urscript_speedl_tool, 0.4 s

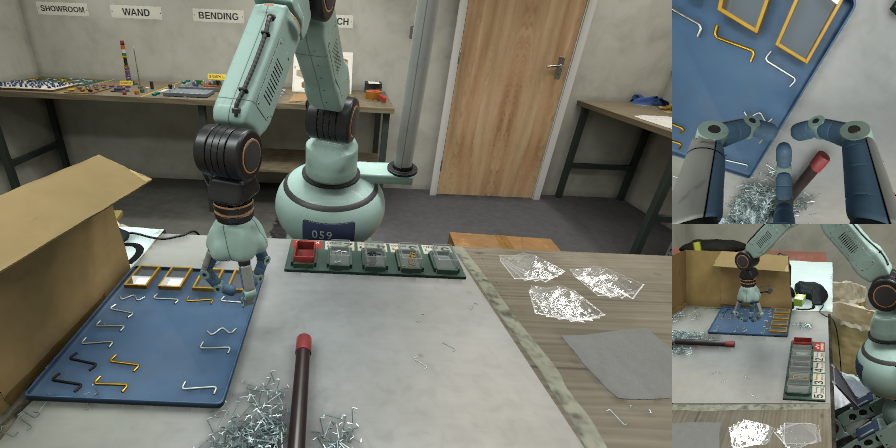R -144 423 556, 0 100 1, 100 0 -6, 18, tips 0 -17 133, 14 9 132, -15 8 133. Base. Camera 488, 2 45 89, 100 -4 0

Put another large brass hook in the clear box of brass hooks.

speedl(in_tool([-0.185, -0.227, 0.014, -0.01, 0.00, 0.88]), a=5)
rq_move(223)
set_thumb([0.000, 0.000, 0.000])
set_index([0.000, 0.000, 0.000])
set_middle([0.000, 0.000, 0.000])
set_base([0.000, 0.000, 0.000])
